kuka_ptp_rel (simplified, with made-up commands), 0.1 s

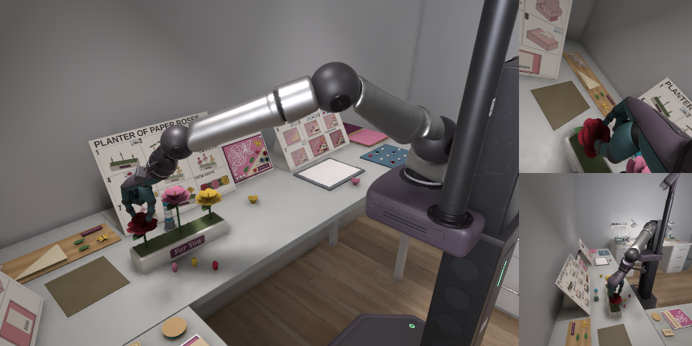R joints -71 62 -31 53 9 33 31, 499 601 154, 4 3 -100, 89 45 5, 17, tips 15 24 124, 15 68 125, 7 44 72, -10 40 64, -22 39 58. Torso joints 655. Base. Camera -281 906 645, 67 -60 -44, -68 -74 -2

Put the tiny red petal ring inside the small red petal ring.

SET_thumb({thumb_x 0.0, thumb_y -2.0, thumb_z 0.0})
SET_index({index_x -0.2, index_y 2.8, index_z -0.2})
